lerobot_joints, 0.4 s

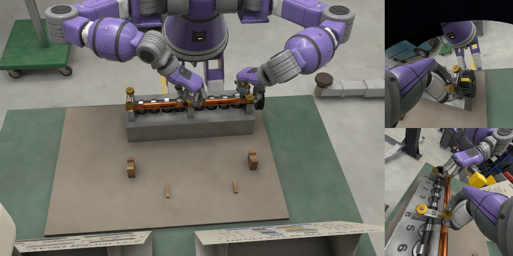R joints 130 52 -95 119 106 -55 -9, 426 -65 156, 0 -1 -100, 27 96 -1, 18, tips 15 31 124, 24 65 125, 6 63 125, -10 41 61. L joints 126 42 -93 94 134 -94 -90, 419 122 157, -1 1 -100, 81 58 0, 27, tips 17 -25 125, 24 -65 124, 6 -69 125, -10 -40 61. Torso joints 430. Base. Camera 1261 -134 1001, -65 6 -76, 8 100 1
{"right_j1.pos": 129.6, "right_j2.pos": 52.2, "right_j3.pos": -94.6, "right_j4.pos": 119.4, "right_j5.pos": 105.5, "right_j6.pos": -55.3, "right_j7.pos": -8.8, "right_grip.pos": 19, "right_thumb_x.pos": 14.7, "right_thumb_y.pos": 30.9, "right_thumb_z.pos": 123.8, "right_index_x.pos": 24.0, "right_index_y.pos": 65.3, "right_index_z.pos": 125.0, "right_middle_x.pos": 5.6, "right_middle_y.pos": 63.2, "right_middle_z.pos": 124.6, "right_ring_x.pos": -10.3, "right_ring_y.pos": 40.5, "right_ring_z.pos": 60.8, "left_j1.pos": 125.6, "left_j2.pos": 41.7, "left_j3.pos": -93.0, "left_j4.pos": 93.7, "left_j5.pos": 134.5, "left_j6.pos": -94.1, "left_j7.pos": -89.9, "left_grip.pos": 28, "left_thumb_x.pos": 17.4, "left_thumb_y.pos": -24.9, "left_thumb_z.pos": 124.5, "left_index_x.pos": 24.0, "left_index_y.pos": -64.9, "left_index_z.pos": 124.0, "left_middle_x.pos": 6.2, "left_middle_y.pos": -68.6, "left_middle_z.pos": 125.0, "left_ring_x.pos": -9.8, "left_ring_y.pos": -40.2, "left_ring_z.pos": 61.4, "t1.pos": 429.6, "forward.pos": 0.0, "left.pos": 0.0, "turn_left.pos": 0.0}

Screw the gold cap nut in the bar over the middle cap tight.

{"right_j1.pos": 132.6, "right_j2.pos": 53.0, "right_j3.pos": -97.6, "right_j4.pos": 123.0, "right_j5.pos": 98.9, "right_j6.pos": -52.7, "right_j7.pos": 3.6, "right_grip.pos": 24, "right_thumb_x.pos": 14.5, "right_thumb_y.pos": 29.5, "right_thumb_z.pos": 123.9, "right_index_x.pos": 23.9, "right_index_y.pos": 67.7, "right_index_z.pos": 125.2, "right_middle_x.pos": 6.0, "right_middle_y.pos": 66.8, "right_middle_z.pos": 124.7, "right_ring_x.pos": -10.3, "right_ring_y.pos": 40.6, "right_ring_z.pos": 63.3, "left_j1.pos": 130.3, "left_j2.pos": 55.9, "left_j3.pos": -97.3, "left_j4.pos": 109.3, "left_j5.pos": 128.1, "left_j6.pos": -68.1, "left_j7.pos": -53.3, "left_grip.pos": 28, "left_thumb_x.pos": 17.6, "left_thumb_y.pos": -25.5, "left_thumb_z.pos": 124.3, "left_index_x.pos": 24.0, "left_index_y.pos": -65.6, "left_index_z.pos": 123.8, "left_middle_x.pos": 6.2, "left_middle_y.pos": -68.1, "left_middle_z.pos": 125.0, "left_ring_x.pos": -9.8, "left_ring_y.pos": -40.2, "left_ring_z.pos": 61.5, "t1.pos": 429.9, "forward.pos": 0.0, "left.pos": 0.1, "turn_left.pos": 0.0}
